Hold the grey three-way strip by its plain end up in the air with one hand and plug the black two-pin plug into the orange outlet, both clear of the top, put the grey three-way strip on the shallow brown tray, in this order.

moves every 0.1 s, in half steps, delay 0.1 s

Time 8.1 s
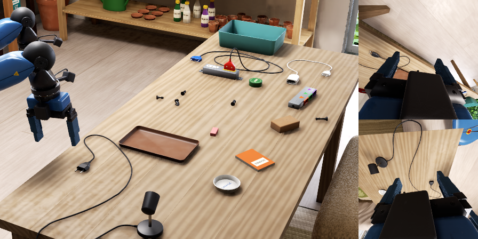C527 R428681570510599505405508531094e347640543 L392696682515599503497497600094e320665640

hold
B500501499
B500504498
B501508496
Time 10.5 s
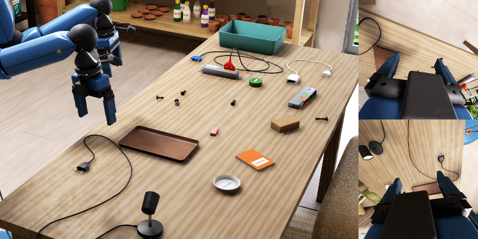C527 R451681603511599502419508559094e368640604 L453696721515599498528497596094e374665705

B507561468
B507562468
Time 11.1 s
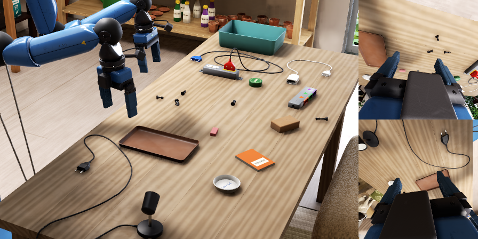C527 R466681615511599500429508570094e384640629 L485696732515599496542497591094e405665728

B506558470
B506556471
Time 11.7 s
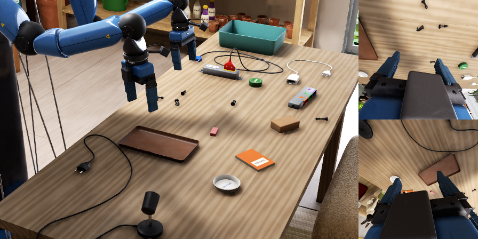C527 R481681625511599499439508579094e401640649 L516696737514599494554497584094e435665744

B505546476
B505543477
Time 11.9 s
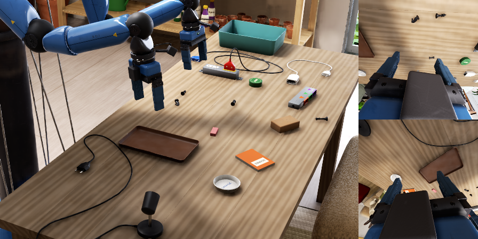C527 R486681627511599498442508581094e407640655 L525696738514599494557497582094e444665748

B504541479
B504538480
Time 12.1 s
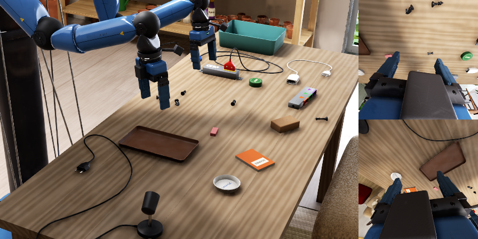C527 R490681629511599498445508583094e412640659 L533696739513599493560498580094e452665752

L498498500 B504534482
B503531484
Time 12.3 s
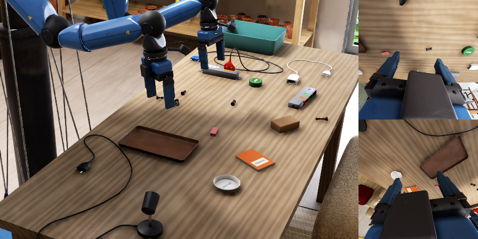C527 R493681630511599497448508585094e416640663 L540696739513599493562498578094e459665754

B502527486
B502523488
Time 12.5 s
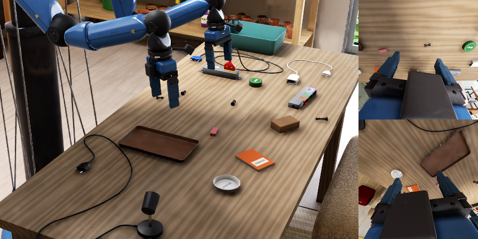C527 R496681632511599497450508586094e419640666 L545696739513599492564498577094e464665756

B502520490
B502516491
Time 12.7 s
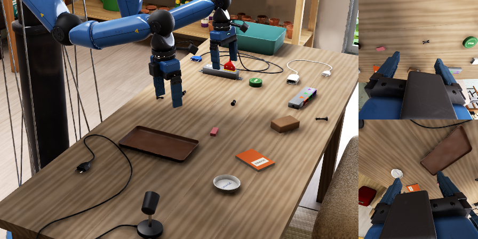C527 R499681632511599497451508587094e422640668 L549696739513599492566498575094e468665757

B501512493
B501508496
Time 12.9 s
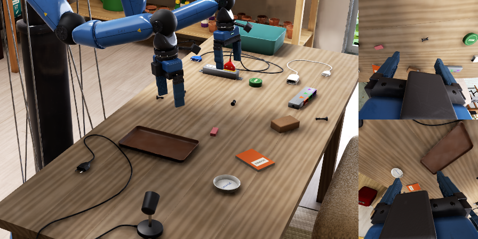C527 R500681633511599497453508588094e423640669 L552696738513599492567498575094e471665758

B500505498
hold
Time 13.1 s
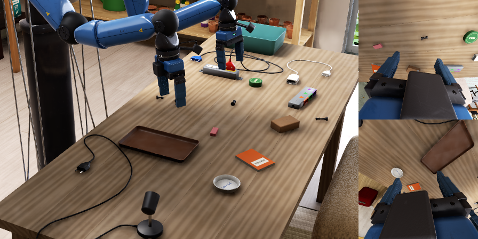C527 R501681633511599497453508588094e424640669 L553696738513599492567498574094e472665758

hold
hold
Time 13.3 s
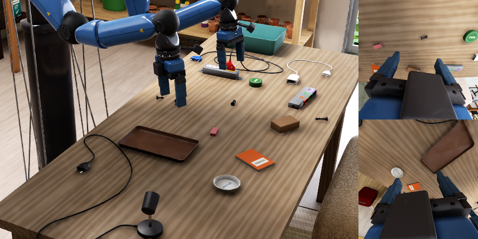C527 R501681633511599497453508588094e424640669 L553696739513599492567497574094e472665758

hold
hold
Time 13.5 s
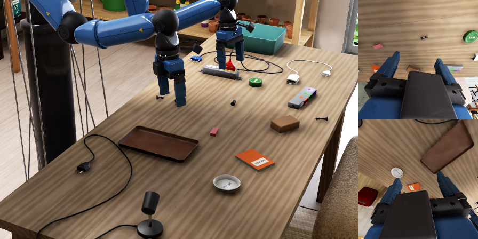C527 R500681633511599497453508588094e424640669 L553696739513599492567497574094e472665758

hold
R485492492498504496500 L520492498502512496476
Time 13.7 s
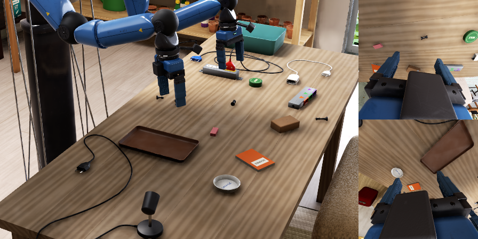C527 R500681633511599497453508588094e424640669 L553696739513599492567497574094e472665758

R466484481493508493500 L542480498505526489500
R447476471491512489500 L566470495510540485500
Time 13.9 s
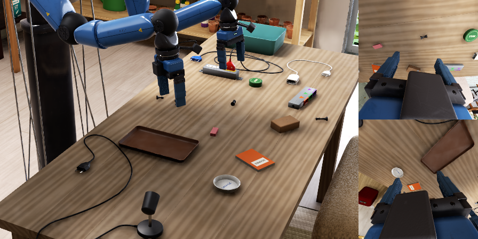C527 R498680632513599495455510589094e421643670 L557695738515599492572495569094e475664758

R434470463488514485500 L586462493514552480500
R425466458486516483500 L596458492518558482500
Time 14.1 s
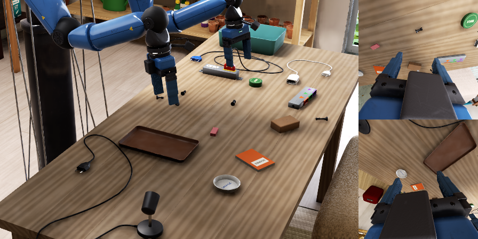C527 R492677628517598490460516590094e414648670 L565691738520598494582487556070e482662756

R421466456484518482500 L600458494525558485500
R421464454484518482500 L600458492529560491500
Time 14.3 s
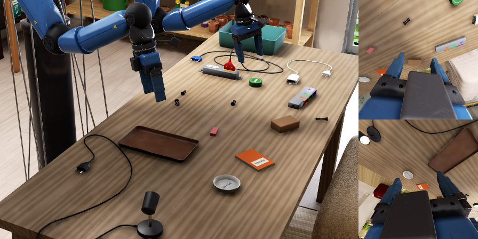C527 R483673623523596484468524592094e407653672 L576686737525597496591478534070e491658754

R419462452484518482500 L598456494534560496500
R419462452482518480500 L598456496536558502500
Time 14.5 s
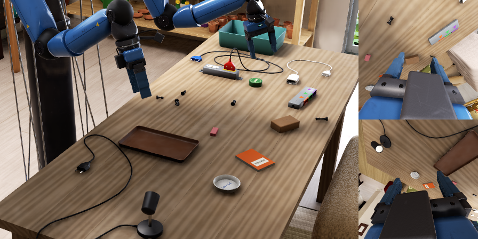C527 R474669618529593476476531592094e400657673 L587682736527596502596473509070e501652751

R419462454482518480500 L596456496539558508500
R423464456484516482500 L590458497542554514500
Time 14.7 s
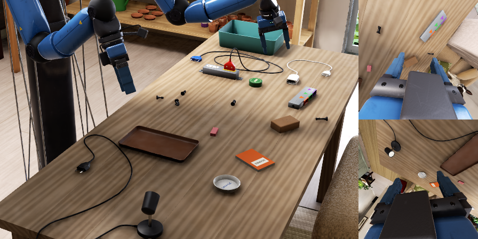C527 R465665613535588467485539591094e393660674 L598677736526596510596476484070e512644747

R432468461484514484500 L582462499540548518500
R449474469489512487500 L564470499532538517500
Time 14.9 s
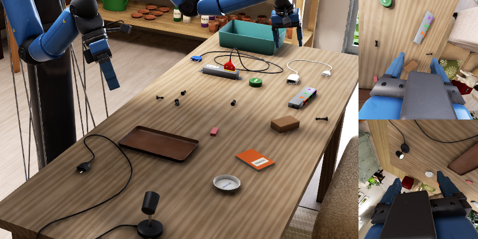C527 R457661608539583460494545589094e388662676 L608673736523595520591486462070e522632743

R464482480491508491500 L544478499521526512500
R481490488495504494500 L522488500511514507500
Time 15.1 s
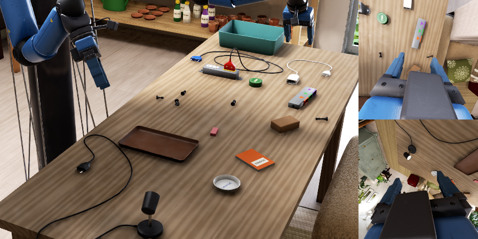C527 R452658605541580456499549587094e385662677 L614670735520594528586497449070e528623741

L506494501
R498498500
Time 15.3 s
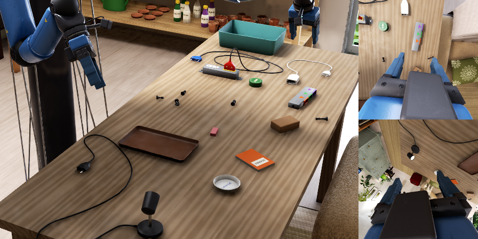C527 R450657604542578454501550587094e385663677 L616669735519594530584501446070e529621740

hold
L500502500
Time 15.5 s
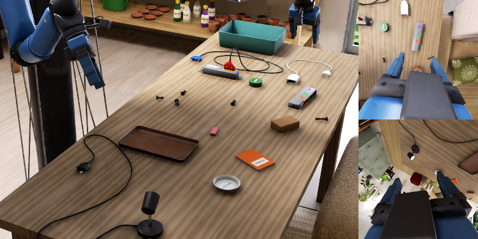C527 R450657604542578454501550587094e385663677 L616669736519594530584500446070e529622740

R500506502 L500506500
R500514502e500514502 L500514500e500516498
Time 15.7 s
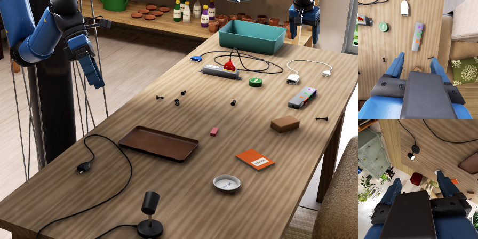C527 R450657604542578454501550587094e385663677 L616669736519594530584500446070e529622740

R500524500e502528500 L500524500e500530498
R500534500e502538498 L500534500e500538498
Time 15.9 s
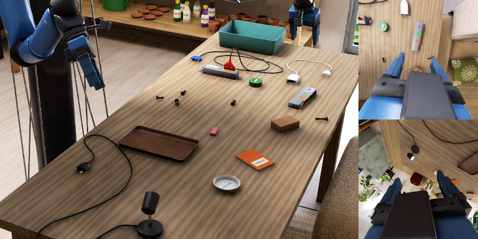C527 R450660604542579454501550587094e385666677 L616671736519594530584500446070e528625740

R500542500e500542502 L500542500e500542500
R500550500e496544504 L500550500e498544500
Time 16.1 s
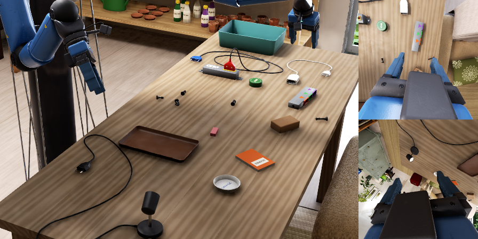C527 R450664604542579454501550587094e385670677 L616676736519594530584500446070e528629740

R500550500e496544504 L500548500e498544500
R500544500e498542502 L500544500e500542500
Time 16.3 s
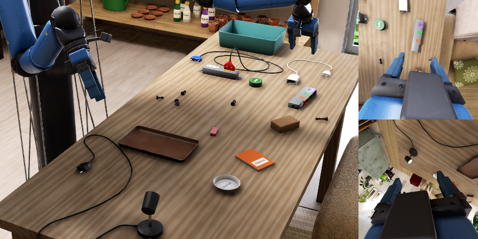C527 R450670604541579454501550587094e384675678 L616682736519594530584500446070e528634740

R500540500e500540502 L500542500e500542500
R500540500e500540502 L500540500e498542500
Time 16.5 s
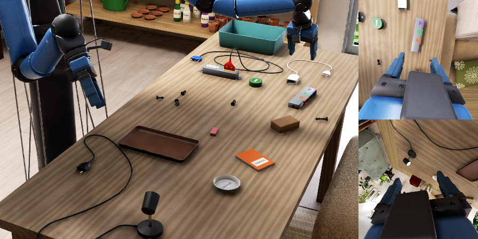C527 R450675604542579454501550587094e384680678 L616687736519594530584500446070e528639740

R500538500e500540500 L498536500e500542500
R500538500e500540500 L498538500e500542500
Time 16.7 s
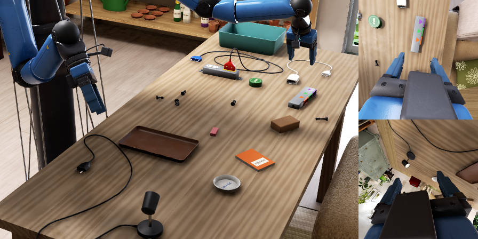C527 R450680604542578454501550587094e384684678 L616691736519594530584500446070e528644740

R500540500e500540502 L500540500e500540500
R500538500e500540500 L500538500e500540500
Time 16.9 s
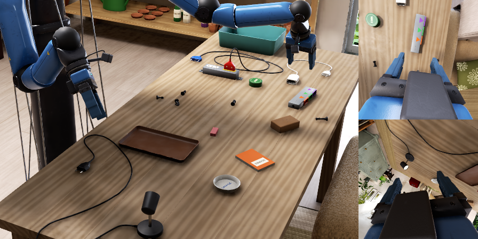C527 R450684604542578454501550587094e384689678 L616696735519594530584500446070e528648740

R498538500e500540500 L500538500e500540500
R498538500e500540500 L500538500e500540500
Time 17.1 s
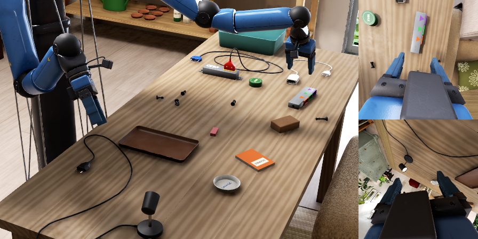C527 R450688604542578454501550587094e384693678 L616700735519594530584500446070e528652740

R500542500e500540502 L500540500e500540500
R500540500e500540500 L500538502e500542500
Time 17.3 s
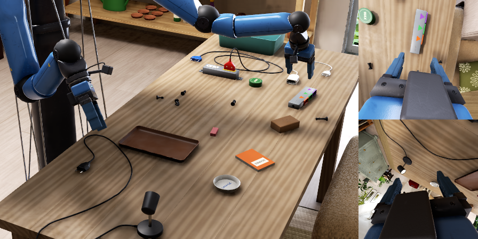C527 R450693604542579454501550587094e384698678 L616705735519594530584500446070e528657740

R500540500e500540500 L500540502e500542500
R500538500e500540500 L500540500e500542500
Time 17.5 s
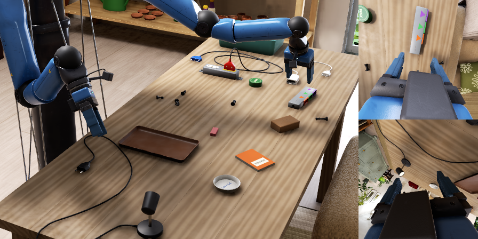C527 R450698604542579454501550587094e384703678 L616709736519594530584500446070e528662740

R500540500e500540502 L500540500e500542498
R500536500e502540500 L500536500e500542498
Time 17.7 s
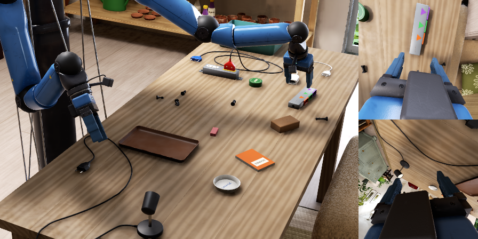C527 R450702604542578454501550587094e384707678 L616714736519594530584500446070e528666740

R498526500e506538495 L498526500e500540498
R500514500e504526496 L500514500e500526498
